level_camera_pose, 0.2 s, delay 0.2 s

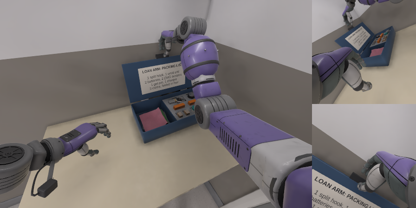R 38 196 634, -19 88 43, -35 -47 81, 30, tips 15 24 124, 21 70 125, 4 69 125, -12 70 122. L -198 387 226, 16 94 30, -44 34 -83, 50, tips 15 -14 124, 21 -79 125, 4 -79 125, -13 -79 122. Base. Head -20 41. Camera 1309, 0 66 75, 100 0 0
R509549409481588543465453581030t500500500i500500500m500500500r500500500 L451597307516594530456534417050t500500500i500500500m500500500r500500500 B500500500 E500500

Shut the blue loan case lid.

R509550411481588543465453581030
